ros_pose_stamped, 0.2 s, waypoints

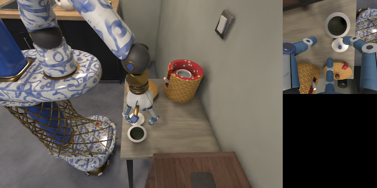R 438 -250 137, 11 -2 -99, -76 64 -10, 63, tips 0 -40 147, 34 20 147, -34 20 147. Base. Camera 412 -557 591, 4 68 -73, 100 -2 4
pose: {position: {x: 0.4379, y: -0.2504, z: 0.1367}, orientation: {x: -0.421, y: 0.905, z: -0.032, w: 0.045}}
gripper: {position: 0.0634}
thumb: {thumb_x: 0.0000, thumb_y: -0.0399, thumb_z: 0.1467}
index: {index_x: 0.0344, index_y: 0.0199, index_z: 0.1471}
middle: {middle_x: -0.0342, middle_y: 0.0198, middle_z: 0.1466}
base: {forward: 0.0000, left: 0.0000, turn_left: 0.000}

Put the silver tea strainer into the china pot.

pose: {position: {x: 0.4226, y: -0.2701, z: 0.1117}, orientation: {x: -0.419, y: 0.908, z: -0.003, w: 0.005}}
gripper: {position: 0.0642}
thumb: {thumb_x: 0.0000, thumb_y: -0.0400, thumb_z: 0.1469}
index: {index_x: 0.0342, index_y: 0.0201, index_z: 0.1471}
middle: {middle_x: -0.0346, middle_y: 0.0197, middle_z: 0.1468}
base: {forward: -0.0002, left: 0.0000, turn_left: 0.000}
